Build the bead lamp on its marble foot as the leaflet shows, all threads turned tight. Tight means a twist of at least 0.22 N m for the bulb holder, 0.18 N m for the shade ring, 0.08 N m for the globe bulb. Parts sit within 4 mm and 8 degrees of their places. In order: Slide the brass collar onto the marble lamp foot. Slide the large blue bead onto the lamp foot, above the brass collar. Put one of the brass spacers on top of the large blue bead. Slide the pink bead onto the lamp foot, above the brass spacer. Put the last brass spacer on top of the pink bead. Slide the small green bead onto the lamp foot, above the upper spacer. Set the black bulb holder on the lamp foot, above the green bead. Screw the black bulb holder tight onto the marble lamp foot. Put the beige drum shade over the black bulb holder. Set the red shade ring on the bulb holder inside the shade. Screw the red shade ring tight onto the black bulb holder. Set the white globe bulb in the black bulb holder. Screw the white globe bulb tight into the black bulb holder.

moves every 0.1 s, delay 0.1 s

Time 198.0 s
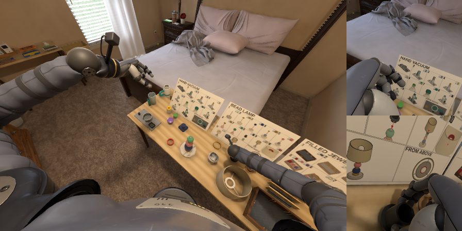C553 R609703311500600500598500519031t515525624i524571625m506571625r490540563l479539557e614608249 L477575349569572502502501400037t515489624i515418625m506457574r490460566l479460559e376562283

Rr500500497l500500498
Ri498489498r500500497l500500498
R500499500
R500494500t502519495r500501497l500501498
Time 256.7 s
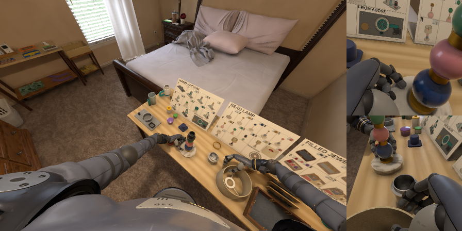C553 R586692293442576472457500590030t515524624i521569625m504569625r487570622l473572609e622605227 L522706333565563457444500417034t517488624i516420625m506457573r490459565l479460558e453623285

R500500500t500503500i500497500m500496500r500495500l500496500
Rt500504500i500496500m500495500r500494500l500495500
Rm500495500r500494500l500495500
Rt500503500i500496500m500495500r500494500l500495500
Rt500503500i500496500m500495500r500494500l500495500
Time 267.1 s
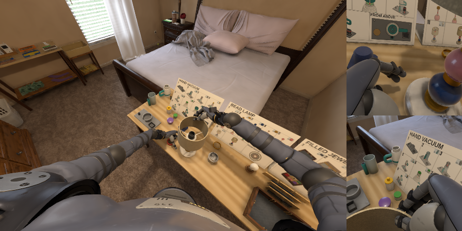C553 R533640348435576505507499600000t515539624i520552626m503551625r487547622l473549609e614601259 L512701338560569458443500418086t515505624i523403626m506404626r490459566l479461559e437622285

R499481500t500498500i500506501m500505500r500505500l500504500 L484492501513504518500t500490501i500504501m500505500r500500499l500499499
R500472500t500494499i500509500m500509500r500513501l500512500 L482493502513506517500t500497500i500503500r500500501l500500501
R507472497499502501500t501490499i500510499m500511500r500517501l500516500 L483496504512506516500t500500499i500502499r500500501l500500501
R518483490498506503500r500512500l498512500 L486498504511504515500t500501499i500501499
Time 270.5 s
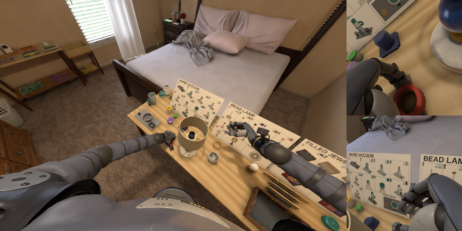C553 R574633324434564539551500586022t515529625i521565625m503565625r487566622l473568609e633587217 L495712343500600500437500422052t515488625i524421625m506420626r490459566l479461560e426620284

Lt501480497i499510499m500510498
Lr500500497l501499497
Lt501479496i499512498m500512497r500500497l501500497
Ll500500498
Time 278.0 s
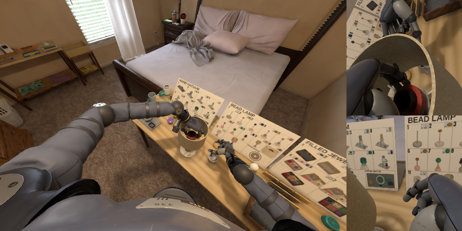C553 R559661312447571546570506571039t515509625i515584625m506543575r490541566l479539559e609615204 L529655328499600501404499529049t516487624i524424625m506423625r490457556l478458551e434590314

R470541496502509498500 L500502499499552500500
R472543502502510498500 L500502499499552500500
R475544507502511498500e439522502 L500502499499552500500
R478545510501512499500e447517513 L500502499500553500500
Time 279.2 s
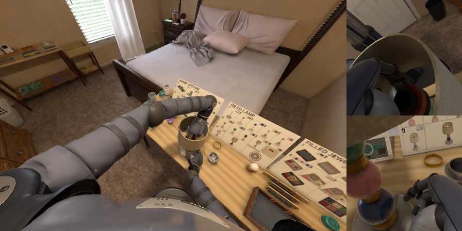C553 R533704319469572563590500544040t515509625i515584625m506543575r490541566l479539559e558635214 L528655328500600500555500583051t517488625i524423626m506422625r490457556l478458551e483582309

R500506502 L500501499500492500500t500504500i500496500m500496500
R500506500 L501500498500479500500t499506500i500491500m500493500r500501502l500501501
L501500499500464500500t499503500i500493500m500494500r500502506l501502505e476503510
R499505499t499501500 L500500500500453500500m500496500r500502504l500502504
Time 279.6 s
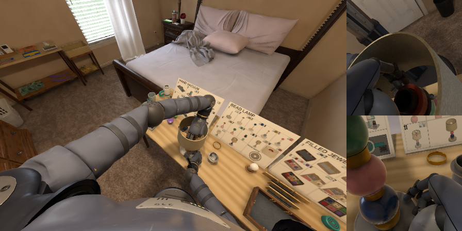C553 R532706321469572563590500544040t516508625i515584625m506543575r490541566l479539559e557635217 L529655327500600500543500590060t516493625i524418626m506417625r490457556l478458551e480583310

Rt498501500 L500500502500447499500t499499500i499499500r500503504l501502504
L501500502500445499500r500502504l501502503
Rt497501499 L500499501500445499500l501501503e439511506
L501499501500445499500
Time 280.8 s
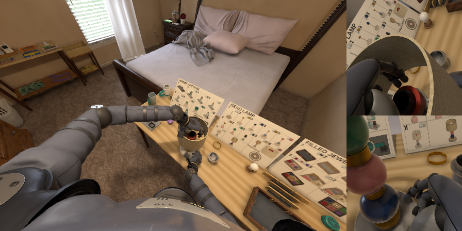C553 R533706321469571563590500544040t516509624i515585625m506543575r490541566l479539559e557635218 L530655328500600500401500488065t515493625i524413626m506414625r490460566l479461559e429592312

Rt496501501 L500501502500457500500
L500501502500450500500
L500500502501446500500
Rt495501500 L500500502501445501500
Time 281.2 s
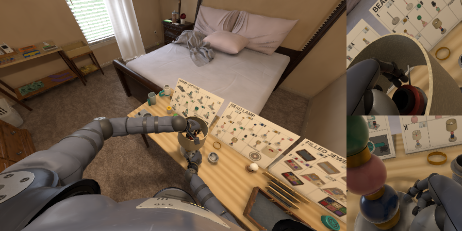C553 R533706321469571563590500544040t516509625i515585625m506543575r490541566l479539559e557635218 L529655328500600499428500431065t515493625i524413626m506414625r490460566l479461559e431604304

Rt498502499i500495500m500500499 L500501501500445501500e546524482
Rt500507499i501490500m500500497r500500498l500501498 L499501501500445501500m500501500
Rt500513499i501484499r500500497l501500497 L499500501500451501500t500492500i500508500m500509500
Rt499512499i500487499m500500497r500500497l501501497 L499501499500461502500t500498500i500501500m500501500
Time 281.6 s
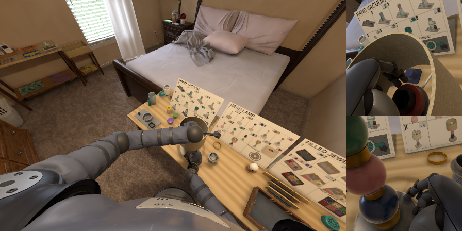C553 R533706321469571563590500544040t516509624i516584625m506544574r490541565l478539559e557635217 L529655329501600500502500400065t515493625i524413626m506414625r490460566l479461559e448615296

Rt499506500i500492500m500500497r500500497l501501498 L499501499500475502500t500491500i500504500m500504500r500500498l500500499
Rt498500500i499498500m500500497r500500497l500500498 Lt500497500i500504500m500505500r499500500l501500500
R498504499t498497500i499500500m500500497r500500497l500500498 L499501500499498501500t500497500m500505500
Rt498496500i499501500m500500497r500501498 Lt500501500i500505500m500499500r500500501l500500501
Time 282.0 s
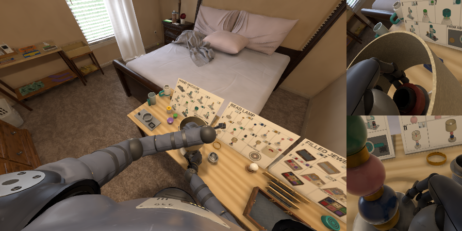C553 R533706321470571563590499544028t518518624i516579625m506544570r490541562l479540556e557635218 L529655328500600501540500408053t515486625i524419626m506419625r490460565l479461559e459618291

Rt498494500i499502500m500500499r500501500 Lt500494499i500502499m500503499
Ri499503500m500500502r500500501l500500501 L500501500500508500500t501485498i499505499m499507498r500500497l500500498e491497506
Rt498494500m500500503r500500502l500500502 L500500500500520500500t501479497i499509499m499511498
Rm500500503r500500503l500500503 L500500501500535500500t501481497i499510499r500500497l501499497
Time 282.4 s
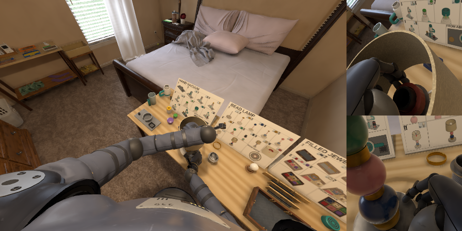C553 R533706321470571563590499544031t517516624i516580625m506544568r490541560l479540554e557635218 L529655328500600500536500407050t515485624i524420625m506420625r490460565l478461559e458617292

Rt498495500i499503500m500500502 L500500501499547500500t501480497i499512499m500512498r500500497l501499497e455488517
Rm500500502 L500500501499553500500t501480496
Rr500499501l501499501 L500501501500555499500r500500497l500500498e453476520
L500501500500555499500t500480496i500510499m500510498r500499497l500500498
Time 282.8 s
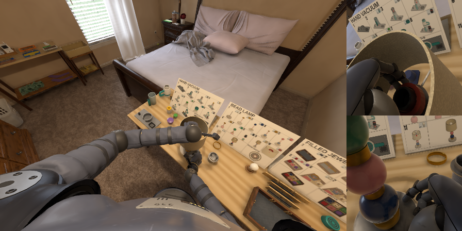C553 R533706321470572563590499544033t517515624i516581625m506543571r490541563l478540557e557635218 L529655328499600500473500404049t516485625i523421625m506421625r490460561l479460555e442612299

Rm500500501r500500501 L500501500499555500500
Rl500500501 L500501500499551500500t500481497r500499497l500499498
Ri499503500 L500501500499544499500
L500501500498540499500t501482497i499509499m501509498r500499498l500499498
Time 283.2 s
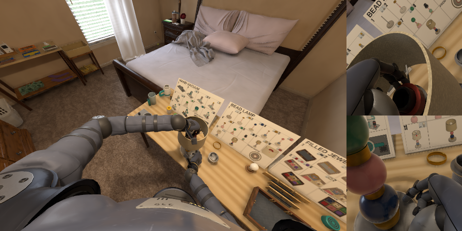C553 R533706321470572563590500544033t517514624i516581625m506543573r490541564l479539558e557635217 L529655328499600501412499453049t514485624i524421625m506421625r490459558l478459553e428598307

L500501501498538500500e508471518
L501501501499537500500t503483497i499508499r500499499
L501500501500536500500r499499499
Rm500500501 L500500500500540500500
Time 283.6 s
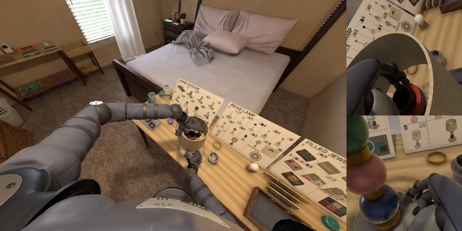C553 R533706321470572563590500544033t517514624i516581625m506543573r490541565l479539559e557635217 L529655328499600500400499509049t514485624i524421625m507421625r490458556l478458551e431587314

L501501500499545500500t501481497
L501501500499549500500e544498504
L501500500500552500500
L501501500500555500500
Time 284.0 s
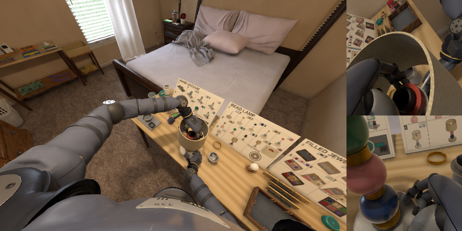C553 R533706321470572563590500544033t517514624i516581625m506543573r490541565l479539559e557635217 L529655328500600500426500567049t515485624i524421625m507421625r489457556l478458551e444588316

L501501499500556500500
L501500499500556501500e562487489
L501501500501556501500
L501500500501551501500
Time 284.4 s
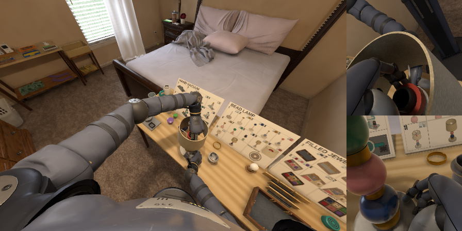C553 R533706321470572563590500544034t517514624i516581625m506543574r490541565l479539559e557635217 L529655328501600500499500600049t515486624i524421625m507421625r489457556l478458551e470584314

L500500499501541501500
L500500500501528501500t499489499i499505500m500505499
L500500500500514501500t499499500i500501500m500501500
Lt499501500i500499500m500498500
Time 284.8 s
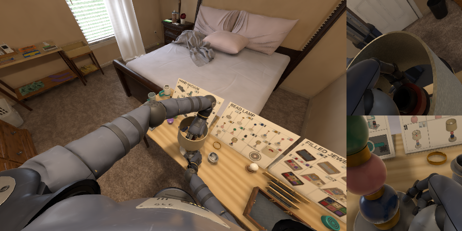C553 R532706321470572563590500544034t517513624i516581625m506543574r490541565l479539559e557635218 L529655328500600500557500583050t516486625i524421625m507422625r489457556l478458551e484582309

Lt499502500i500497500m500497500
Lt499503500i500496500m500496500
Lt499506500i500493500m500493500r500501502l500500501
Li500495500r500501504
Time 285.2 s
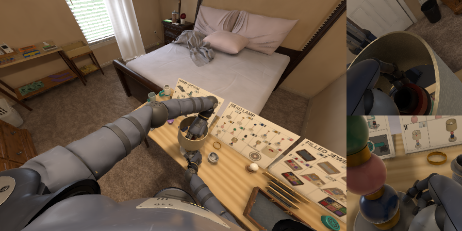C553 R533706321470572563590500544034t517513624i516581625m506543574r490541565l479539559e557635218 L529655328500600499560501580056t516489625i524418626m507419625r489457556l478458551e485582309

Lt499503500l501502505
Lr500501506l501501503
Lt500499500l501502505
Lr500499503l501501504
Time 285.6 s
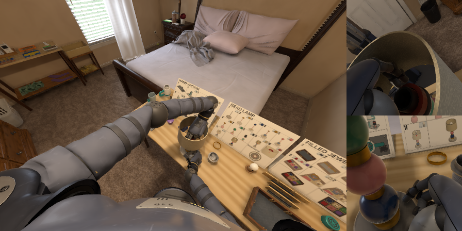C553 R533706321470572563590500544034t517513624i516581625m506543574r490541565l479539559e557635218 L529655328500600500560500580066t515494625i524414626m507413625r490459561l478460555e485582309

Lr500500502
L500501501500494500500r500500502l500500502
L500501501500482500500e490499505
L499501501500469500500r500501501
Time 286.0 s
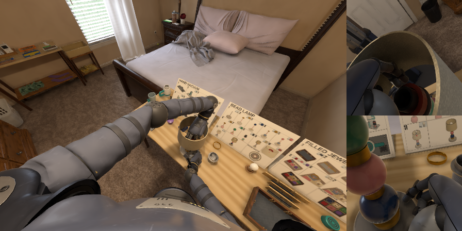C553 R533706321470571563590500544034t517513624i516581625m506543574r490541565l479539559e557635218 L529655328500600500557500582065t515493625i524414626m507413625r490459565l479461559e484582309

L499500502500456500500
L499500501500448499500
L499500501500446499500e441509514
L500500501500445499500
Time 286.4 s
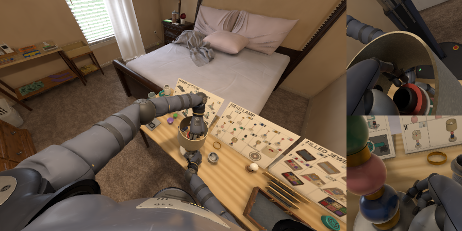C553 R532706321470571563590500544034t517513624i516581625m506543574r490541565l479539559e557635218 L529656328499600500500500600065t515493625i524414626m507413625r490460566l478461560e470585314

L500500501500445499500
L500500500500447499500e443506501
L500499500500449499500
L500500501500452499500
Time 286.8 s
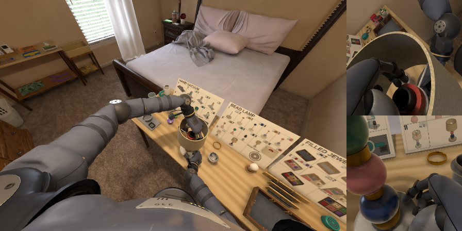C553 R533706321470572563590500544034t517513624i516581625m506543574r490541565l479539559e557635218 L529656328499600501427499569065t515493625i524414626m507413625r490460566l478461560e445588316

L500500501500458499500
L501500500500463499500
L501500500500465499500e483503495
L501500499500465499500
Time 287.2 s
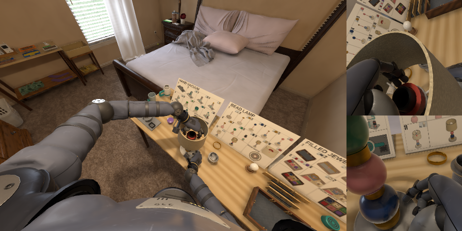C553 R533706321470572563590500544034t517513624i516581625m506543574r490541565l479539559e557635218 L529656328499600500401499511065t515493625i524414626m507413625r490460566l478461560e431586315

L501500500500465500500
L501501501500464500500
L501501501500457500500
L501500501500450500500
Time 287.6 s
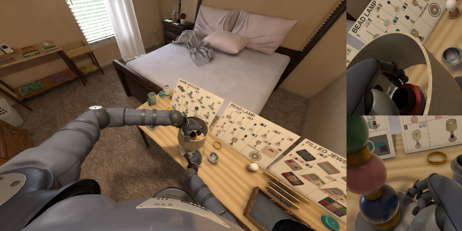C553 R533706321470572563590500544034t517513624i516581625m506543574r490541565l479539559e557635218 L529656328499600500409499460065t515493625i524414626m507413625r490460566l478461560e428593311

L501500501501446500500
L500501501501445501500e538530482
L500501501500444501500
L501501501500446501500t500498500i500503500m500503500
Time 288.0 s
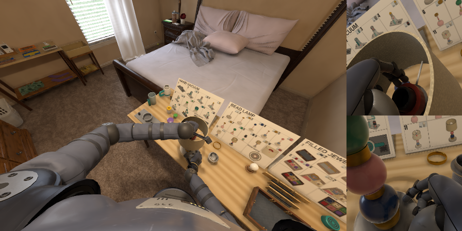C553 R533706321470572563590500544034t517513624i516581625m506543574r490541565l479539559e557635218 L529655328501600500463500407065t515493625i524414626m507413625r490460566l478461560e438608302

L501501500500454501500t500490500i500510500m500511500e545513484
L500501500500465502500t500496500i500502500m500502500
L500501500500480502500t500500499i500501500m500502500
L500501499t500500499i500502500m499502500
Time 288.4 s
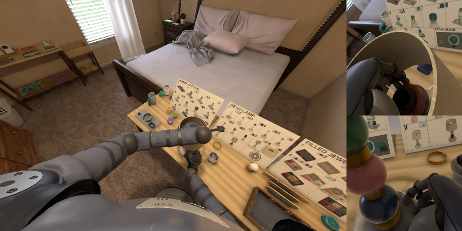C553 R532706321470571563590500544034t517513624i516581625m506543574r490541565l479539559e557635218 L529656329501600500530500405053t515487625i524420626m507419626r490460566l478461560e455615295

Lt500491499i500507499m499507499r500500499l501500499
Lt501482498i499510499m499510498r500500497l501500497
Lt501481498i499511499m500511498
L500500500500501500500t501481497i499512498m500512497r500500497l501500497
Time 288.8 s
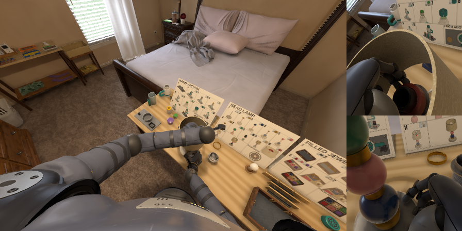C553 R533706321470572563590500544034t517513624i516581625m506543574r490541565l479539559e557635218 L529656328500600500536500407050t515485624i524421625m506420625r490460565l479461558e458615294

L500500500500511500500t501481497r500500497l501499497
L500500500500523500500
L500501501500537500500r500500497l500500498e465490515
L501501500500548500500r500499497l500500498
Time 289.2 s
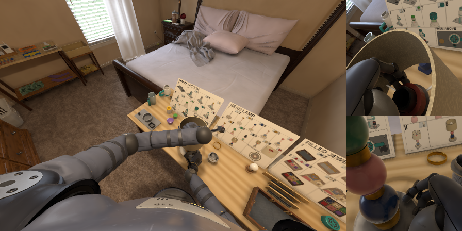C553 R533706321470571563590500544034t517513624i516581625m506543574r490541565l479539559e557635218 L528656328500600500520500402049t515485624i524422625m506421625r490460561l479460555e453614296

L500500500499552500500
L500501500499553500500e458474518
L500501500500553499500m500511498r500499498l500499499
L500501499499552499500
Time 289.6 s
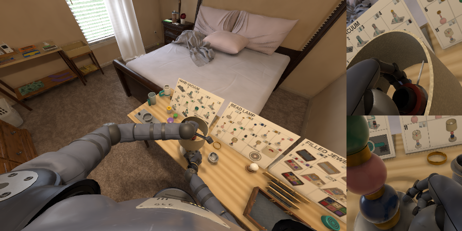C553 R533706321470572563590500544034t517513624i516581625m506543574r490541565l479539559e557635217 L529656328499600500447499415048t515485624i524422625m506421625r490459558l479460553e435605304

L500501500499547499500e486464520
L500501500499541499500t502482497r500499499l500499499
L500501500499538500500
L500501501499535500500
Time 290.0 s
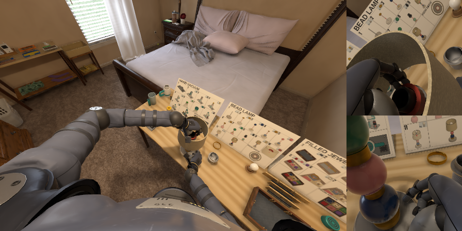C553 R533706321470572563590500544034t517513624i516581625m506543574r490541565l479539559e557635217 L529656328499600500405499470048t514485624i524422625m506421625r490458557l478459552e428591312

L500501501499534500500
L500501501500535500500t503482497i498510499m500510498r499499500
L500501500500539499500
L500500500499542499500
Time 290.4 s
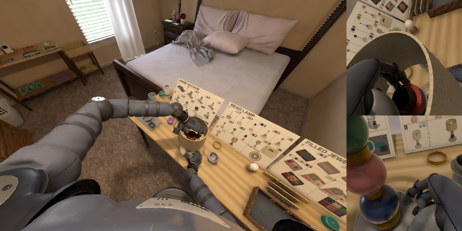C553 R533706321470571563590500544034t517513624i516581625m506543574r490541565l479539559e557635218 L529656328499600501402499522049t515485624i524422625m506422625r490458556l478458551e433585316

L500501500499546500500t501483497i499510499
L501501500500550500500
L501501500500553500500
L501501500500553501500e561490496
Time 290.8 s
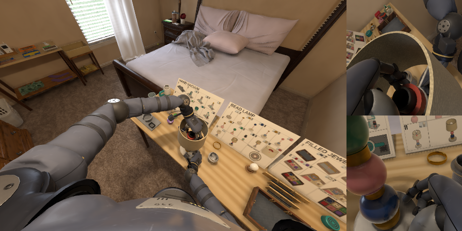C553 R533706321470572563590500544034t517513624i516581625m506543574r490541565l479539559e557635218 L529656328500600500438500578049t516486624i523422625m505422625r489457556l478458551e449587316

L500501501500553501500t500482498i499508499m501508498
L500501501500553500500
L501500501501547500500
L501500501501538501500t499484498i499507499m500506499
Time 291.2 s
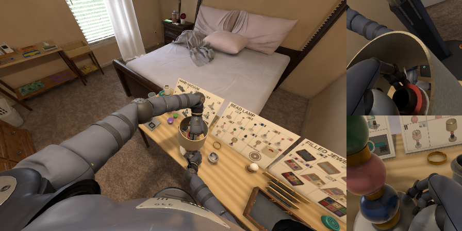C553 R533706321470572563590500544034t517513624i516581625m506543574r490541565l479539559e557635218 L528656328501600499512501599049t516487624i524423625m506423625r489457556l478458551e474583313

L500501501501524501500t499492499i500504499m500503499
L501501501501510501500t500501500i500501500m500501500
Lt500502500i500499500m500499500
Lt500503500i499497500m500497500
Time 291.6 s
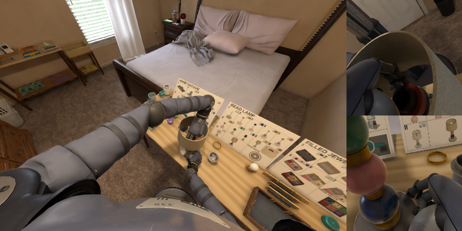C553 R533706321470572563590500544034t517513624i516581625m506543574r490541565l479539559e557635218 L529656328500600500548500588050t516487624i524422625m506422625r489457556l478458551e483582310

L500500501500500500500t499504500i499496500m500496500
Lt499506500i500492500m500492500r500501502l500501502
Lt499504500i500494500m500494500r501503504l501503503
L500501501r500502506l501502505
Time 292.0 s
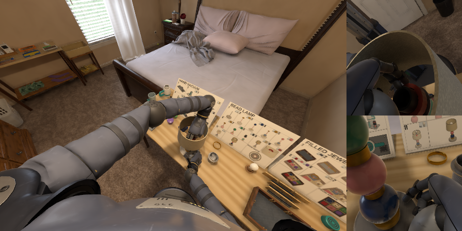C553 R533706321470571563590500544034t517513624i516581625m506543574r490541565l479539559e557635218 L529656328500600500548500588060t516492624i523417625m506417626r490457557l478459551e483582310

Lr500501503l500501503
Lt500499500r500500502l500500502
Lr500500502l500500502
hold
L500500501500492500500r500500502l501500502
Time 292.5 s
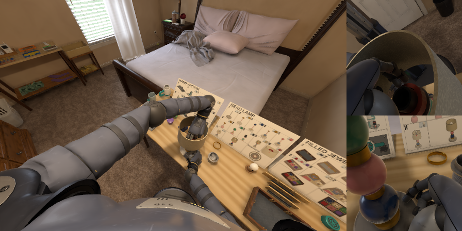C553 R533706321470571563590500544034t517513624i516581625m506543574r490541565l479539559e557635218 L529656328500600500548500588065t515493624i523413625m506413626r490460562l478461556e483582309

L500500501500480500500r500500502l501500502e486500507
L499501501500466500500r500500502
L499501501500453500500r500500502
L499501501500446499500e442509515
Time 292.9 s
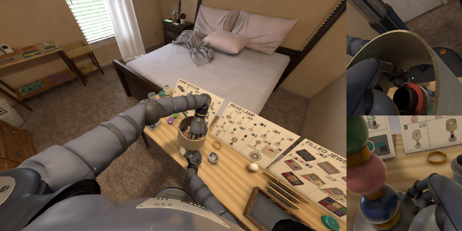C553 R532706321469571563590500544034t517513624i516581625m506543574r490541565l479539559e557635218 L529656328499600501522500598065t515493624i523413625m506413626r490460565l479461559e477583312

L499500502500445499500
L499500501500444499500e437506507
L500500500500444499500
L500499500499448499500
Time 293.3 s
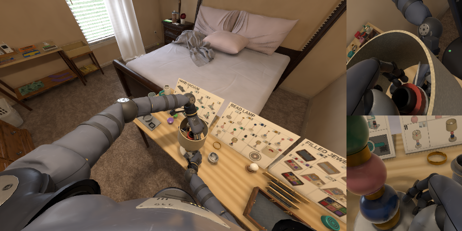C553 R533706321470572563590500544034t517513624i516581625m506543574r490541565l479539559e557635218 L529656328499600501444499583065t515493624i523413625m506413626r490460566l479461559e452586317

L500499501500455499500
L500500501500459499500
L501501500500462499500
L501501499500465499500
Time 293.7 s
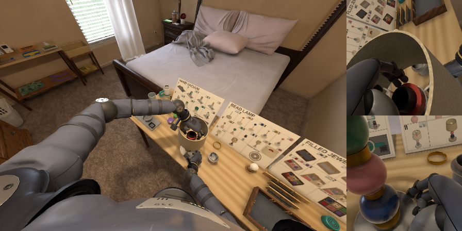C553 R533706321470572563590500544034t517513624i516581625m506543574r490541565l479539559e557635218 L529656329499600500404499526065t515493624i523413625m506413626r490460566l479461559e434586316

L501500500500467499500e488505495
L500500500500465500500
L500500500500462500500
L500500501500459500500
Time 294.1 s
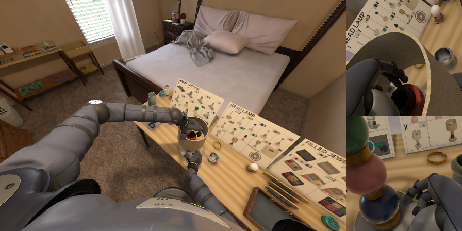C553 R533706321470572563590500544034t517513624i516581625m506543574r490541565l479539559e557635218 L529656328499600500403499475065t515493624i523413625m506413626r490460566l479461559e429588314

L500501502500453500500
L501501502501447500500
L501500501501445501500e536532482
L501500501500444501500
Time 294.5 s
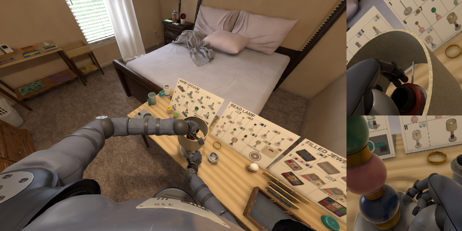C553 R533706321470572563590500544034t517513624i516581625m506543574r490541565l479539559e557635218 L529656328501600500441500419065t515493624i523413625m506413626r490460566l479461559e433603305

L501501501500444501500e550522483
L500502500500445501500t500497500i500502500m500503500
L500501500500452502500t500490500i500510500m500510500
L500501499499463502500t500495500i500502500m500502499r500500499e538503489
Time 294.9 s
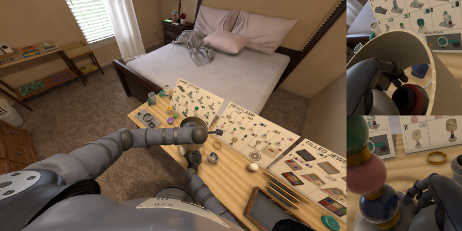C553 R533706321470572563590500544034t517513624i516581625m506543574r490541565l479539559e557635218 L529656329502600500520500402064t515493624i523414625m506414626r490460566l479461559e452613298

L500501499499478502500t499499500i500501500m500502500r500500499
Lt499500500i500501500m500502500
Lt500492499i500506499m500506499r500500499l500500499
L499500501500500500500t501483498i500510499m500509498r500500497l500500497
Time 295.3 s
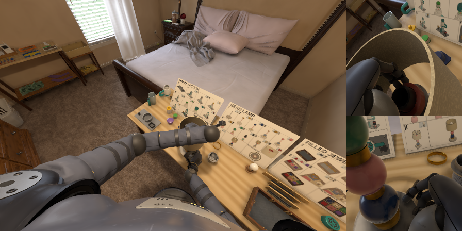C553 R532706321470571563590500544034t517513624i516581625m506543574r490541565l479539559e557635218 L529656328500600500553500415055t515488624i523418625m506418626r490460565l479461559e463614295

L500500500500501500500t501480497i499510499m500510498
L501500500500510500500r500500497l501499497
L501500501500523500500t501480497i499511499m500511498r500500497l501499498e478495512
L500500501500537500500i499512499l501499498
